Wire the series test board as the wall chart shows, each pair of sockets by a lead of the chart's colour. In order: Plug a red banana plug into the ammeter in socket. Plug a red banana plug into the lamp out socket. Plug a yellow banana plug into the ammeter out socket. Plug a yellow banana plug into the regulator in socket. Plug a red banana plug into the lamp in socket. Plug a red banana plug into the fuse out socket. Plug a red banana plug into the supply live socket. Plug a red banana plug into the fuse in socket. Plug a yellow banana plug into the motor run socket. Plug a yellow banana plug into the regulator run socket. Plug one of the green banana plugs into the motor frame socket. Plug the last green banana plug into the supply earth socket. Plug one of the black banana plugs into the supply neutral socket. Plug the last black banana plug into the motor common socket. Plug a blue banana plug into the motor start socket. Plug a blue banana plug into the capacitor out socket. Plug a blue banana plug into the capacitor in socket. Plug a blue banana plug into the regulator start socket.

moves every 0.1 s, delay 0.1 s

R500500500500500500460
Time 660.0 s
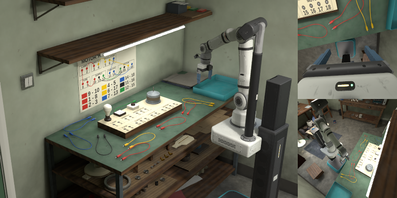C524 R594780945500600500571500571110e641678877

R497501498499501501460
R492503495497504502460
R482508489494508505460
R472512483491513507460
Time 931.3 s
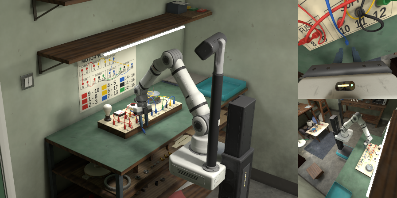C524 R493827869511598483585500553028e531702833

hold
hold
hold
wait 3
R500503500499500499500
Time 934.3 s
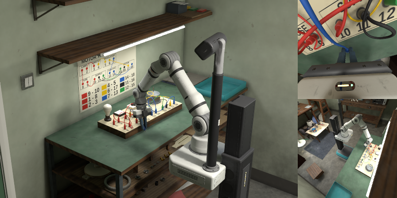C524 R493830869514597478585500553012e529705836

R504450498499500501500
R504451502499499503500
R503455512500497508500
R501459523501496514500
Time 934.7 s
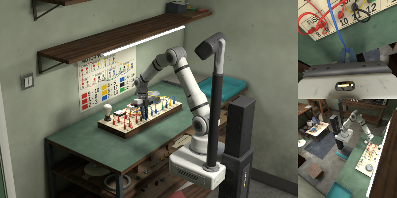C524 R495813868513597478585501553012e537695828

R500467537504493520500
R499474549506490525500
R498481559510488527500
R498485565515487527500
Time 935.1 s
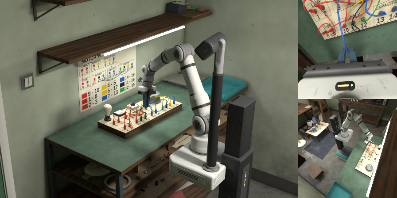C524 R495797882488597481576521561012e547691828

R499491568519486524500
R500495568522486521500
R500500569524487517500
R501505566525488514500
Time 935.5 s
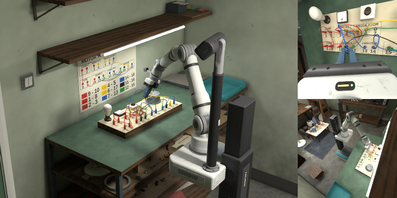C524 R494792909457590497553528580012e553694837

R501512557523490510500
R501520548520492507500
R501528534515495504500
R500535522510497502500
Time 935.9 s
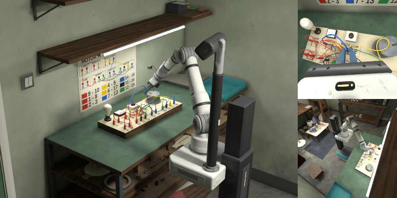C524 R494795931443581514538511592012e555702848

R500539511505499501500
R500540504
R500535500
R500528499
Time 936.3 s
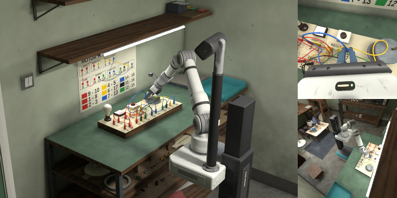C524 R494811939439576521534500594012e553710856

R500519499501500499500
R500513499
hold
R500502500
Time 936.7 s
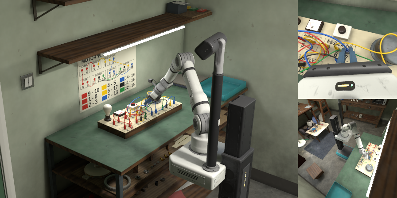C524 R494820939440577522534499594012e552714859

hold
hold
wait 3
R501501499
R501502498
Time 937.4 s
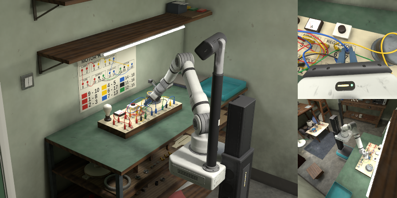C524 R493821939440577522534499594012e552714860

R501505498
R501506499
R500505501
R498502502
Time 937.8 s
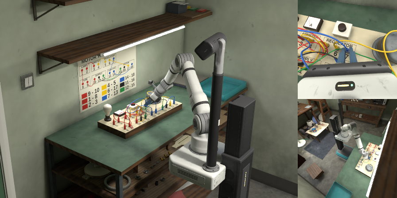C524 R494823939440577522534499594012e552715860

R494501506
R491500510
R488500514
R488499514
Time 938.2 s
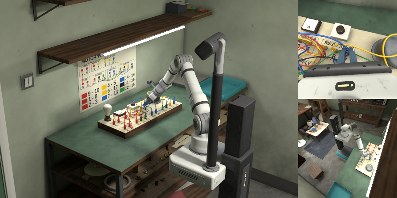C524 R491823942440577522534499594012e550717862

hold
R499499501
R507499492
R512498487
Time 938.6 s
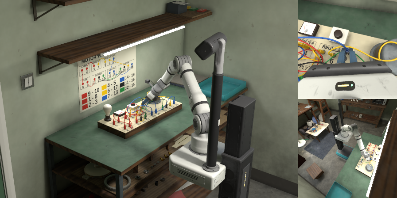C524 R489823944440577522534499594012e549720863

R512497486
R509498490
R504500495
R502500498
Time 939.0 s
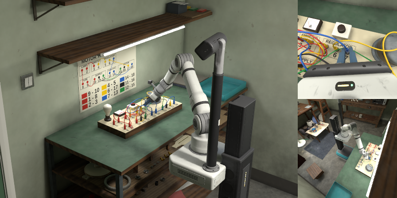C524 R493822939440577522534499594012e551716861

hold
hold
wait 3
R499500501
hold
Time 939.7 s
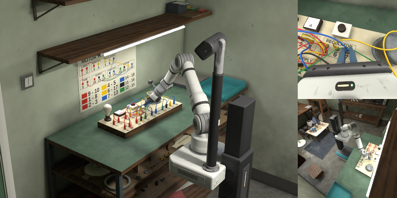C524 R493822939440577522534499594012e551715860

R499502501
R500503500
R500504500
R500505500
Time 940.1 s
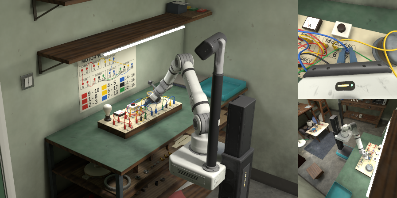C524 R493823939440577522534499594012e551716861

R500506500
R500507500
R500508500
hold
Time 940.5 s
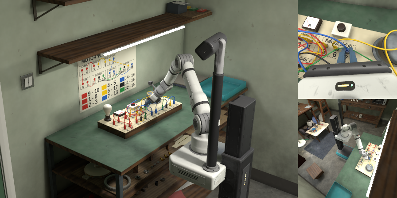C524 R493824939439576522534499594012e551716861

hold
hold
hold
R499506501
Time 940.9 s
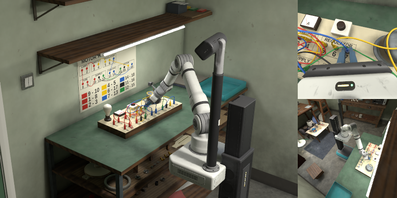C524 R493825939440577522534500594012e551717862

R499511501
R499514501
R499514501
R499514501
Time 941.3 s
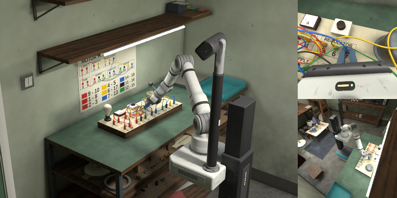C524 R493826939439576522533499594012e551718862

hold
R500506500
R500503500
R500500500
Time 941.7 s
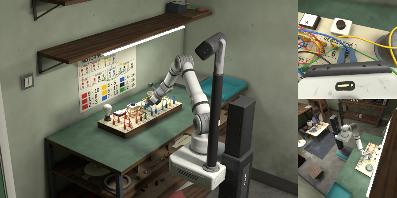C524 R493827939439576522534499594012e551718863

R500499500
hold
R500498500
hold
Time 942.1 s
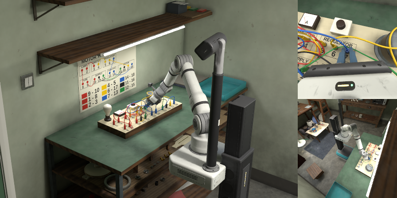C524 R493827939440577522534499594012e551718862

hold
R500499500
R500499500500500501512
hold
hold
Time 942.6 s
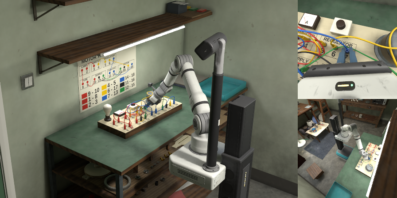C524 R493827939440577522534500594012e551718862

R500500500
R500501500
hold
hold
